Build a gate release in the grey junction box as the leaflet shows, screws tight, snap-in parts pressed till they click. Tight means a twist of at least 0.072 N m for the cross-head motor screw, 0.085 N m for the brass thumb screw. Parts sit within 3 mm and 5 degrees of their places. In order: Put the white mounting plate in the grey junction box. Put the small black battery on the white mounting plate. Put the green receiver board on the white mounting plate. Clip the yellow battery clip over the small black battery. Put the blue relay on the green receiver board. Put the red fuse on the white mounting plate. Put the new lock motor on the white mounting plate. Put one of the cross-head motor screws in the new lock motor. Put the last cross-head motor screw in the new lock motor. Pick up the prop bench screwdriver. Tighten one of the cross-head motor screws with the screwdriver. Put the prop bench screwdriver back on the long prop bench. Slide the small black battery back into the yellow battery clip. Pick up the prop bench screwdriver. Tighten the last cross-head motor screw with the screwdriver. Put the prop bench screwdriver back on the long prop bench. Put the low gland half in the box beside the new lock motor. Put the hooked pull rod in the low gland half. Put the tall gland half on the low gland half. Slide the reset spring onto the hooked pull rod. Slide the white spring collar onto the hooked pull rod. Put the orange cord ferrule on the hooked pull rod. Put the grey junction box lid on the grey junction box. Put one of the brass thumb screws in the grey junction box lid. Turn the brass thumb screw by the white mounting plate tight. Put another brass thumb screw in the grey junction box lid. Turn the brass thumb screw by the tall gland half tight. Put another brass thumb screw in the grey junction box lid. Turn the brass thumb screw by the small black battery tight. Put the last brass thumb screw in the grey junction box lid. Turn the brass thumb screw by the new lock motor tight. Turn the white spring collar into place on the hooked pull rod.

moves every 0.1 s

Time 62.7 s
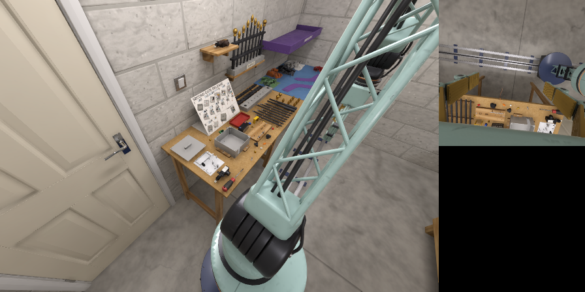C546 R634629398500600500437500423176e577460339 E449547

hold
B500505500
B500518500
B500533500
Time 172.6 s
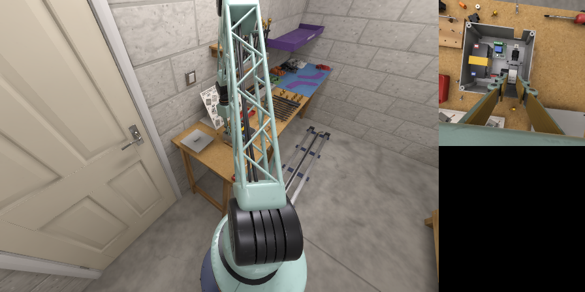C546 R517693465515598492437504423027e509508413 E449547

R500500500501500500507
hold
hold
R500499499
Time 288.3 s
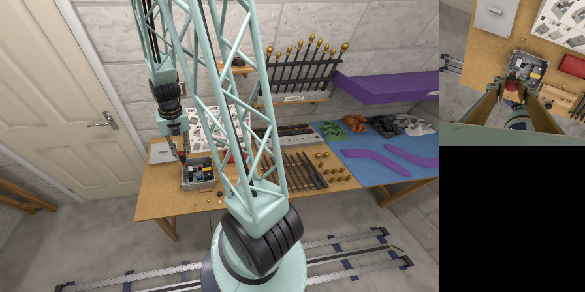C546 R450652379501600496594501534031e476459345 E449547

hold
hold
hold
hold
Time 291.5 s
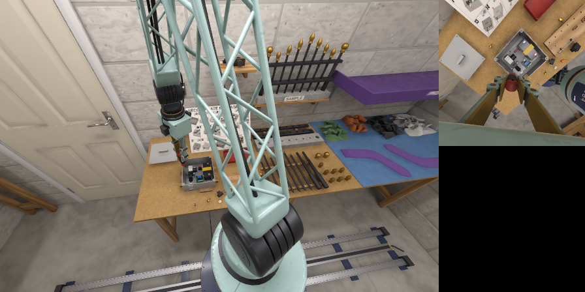C546 R450653378496600497571501429031e478458344 E449547

R500502500
R500502500500502500500
R500502500500512500500
R500502500500523500500
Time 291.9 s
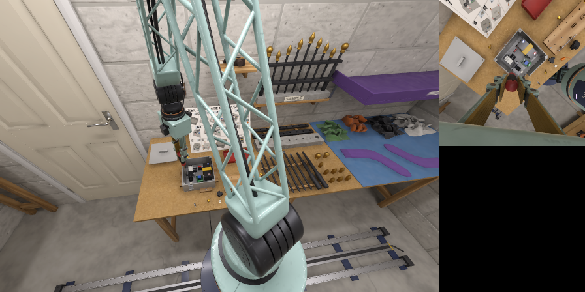C546 R450653378496600497565501424031e478458344 E449547

R500502500500528500500
R499502500500527500500
R499502500500516500500
R499502500500505500500
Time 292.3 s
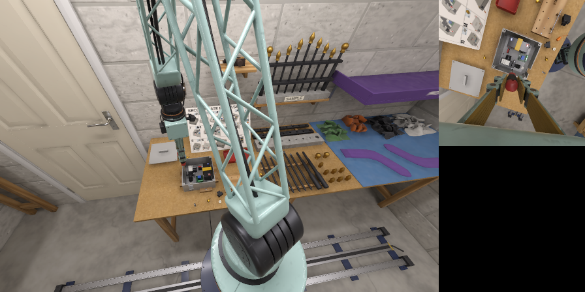C546 R450653378495600499536501407031e478458344 E449547

hold
hold
R500502500501512500500
R500502500501524500500
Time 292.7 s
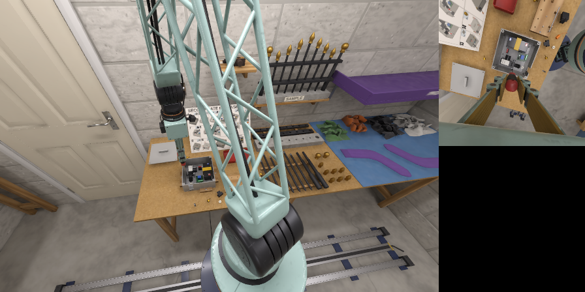C546 R450653378495600499527501404031e478458343 E449547

R500502501500528500500
R500502501500527500500
R500502500501517500500
hold
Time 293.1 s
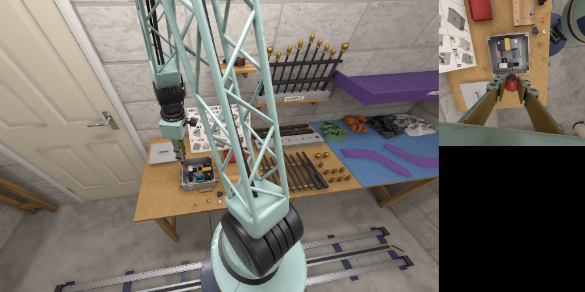C546 R450653378495600501492500400031e478458343 E449547

hold
hold
R500501500499496500500
R500500500499493500500
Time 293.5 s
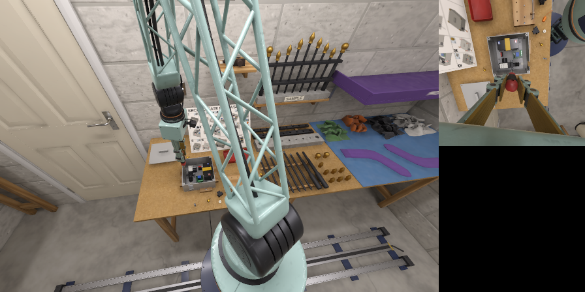C546 R450653378496600502494501400031e477458343 E449547

R500496500
R500493499
R500494499501499500500
R500497500501497500500
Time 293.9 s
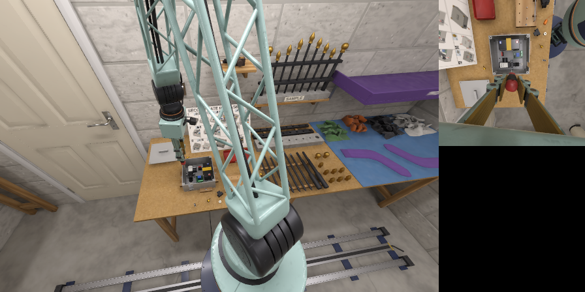C546 R450651378496600501498501400030e478457341 E449547

R500499500500485500500
R500500500499472500500
R500500500500466500500
R500500500500464500500
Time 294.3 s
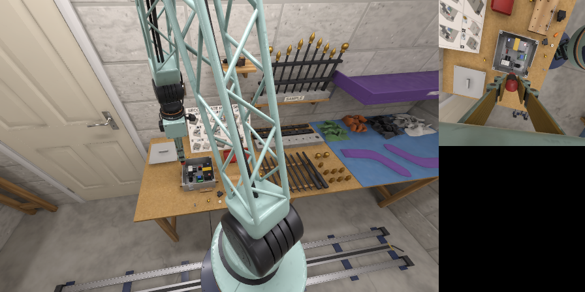C546 R450651378496600499534501406030e479457342 E449547

R500499500500463500500
R500500501500462500500
R500500500500460500500
R500500500500459500500
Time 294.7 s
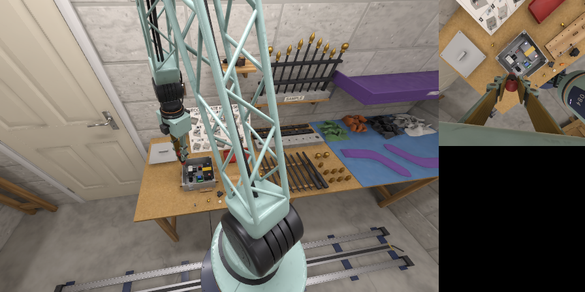C546 R450651378497600497581501441030e478457343 E449547

R501500499500459500500
R501500500500459500500
R500500500500466500500
R500500500500482500500
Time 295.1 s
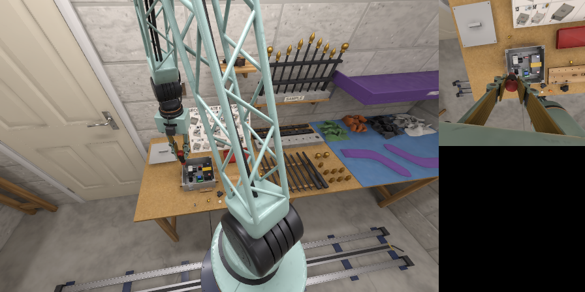C546 R450651378499600496600501491030e478458343 E449547

R500500500500495500500
hold
hold
R500500500500500500500
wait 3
R500502500
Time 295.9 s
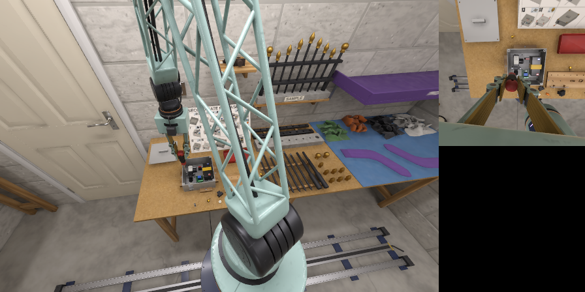C546 R450651378499600496600501501030e477458343 E449547

R500505500500499500500
R500505500
R500504500
R500502500
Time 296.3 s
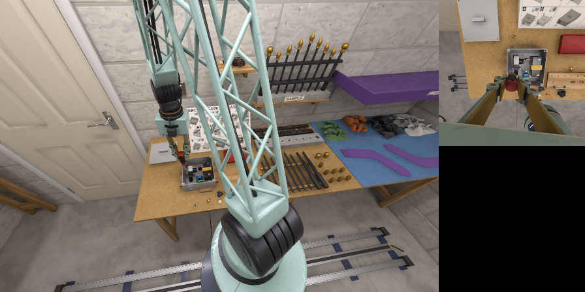C546 R450653378499600495600501502030e476459345 E449547

hold
hold
hold
R500497500
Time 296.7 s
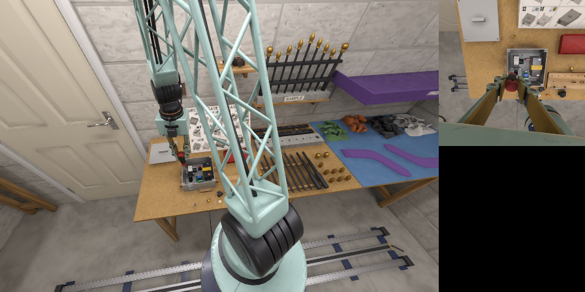C546 R450653378499600496600501502031e476459345 E449547

R500493500
R500494501
hold
R500502501
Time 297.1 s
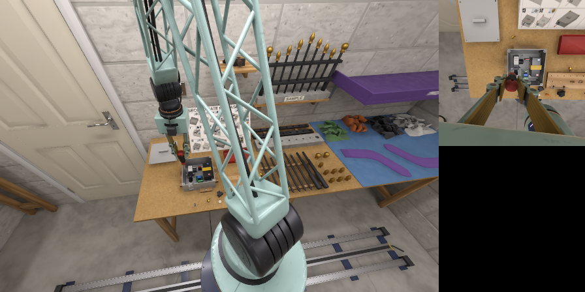C546 R450651378499600496600501502030e477458344 E449547

R500504500
R500505500
R500504500
R500502500
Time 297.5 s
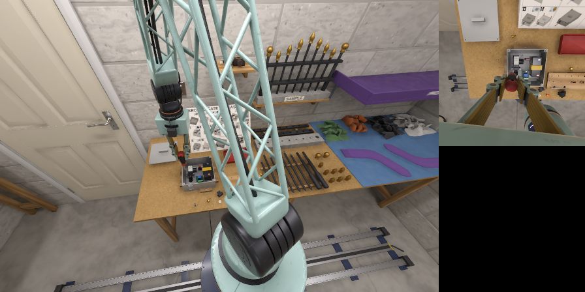C546 R450653378499600495600501502031e476459345 E449547

hold
hold
hold
hold
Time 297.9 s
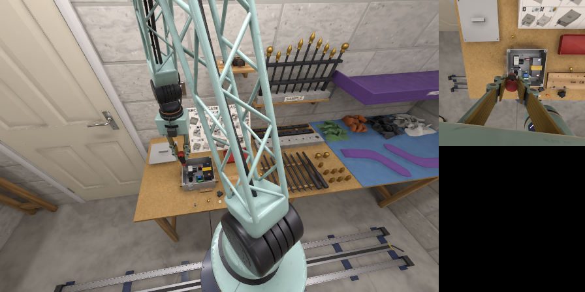C546 R450653378499600496600501502030e476459345 E449547

hold
R500497500
R500493500
R500493499
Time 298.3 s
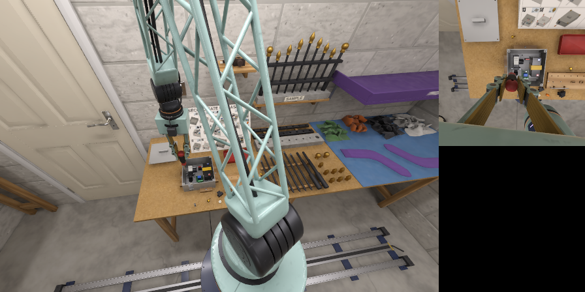C546 R450652378499600496600501502030e477458344 E449547

R500498497
R500503497
R500504499
R500505500
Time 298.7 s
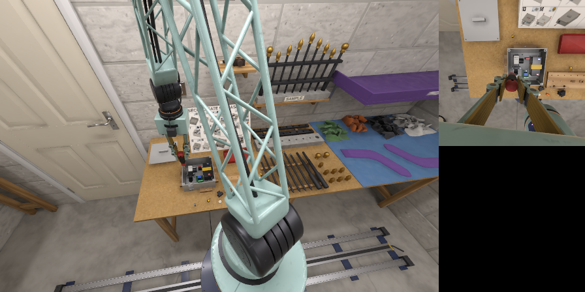C546 R450652377499600496600501502030e477458344 E449547

R500504500
R500502500
hold
hold
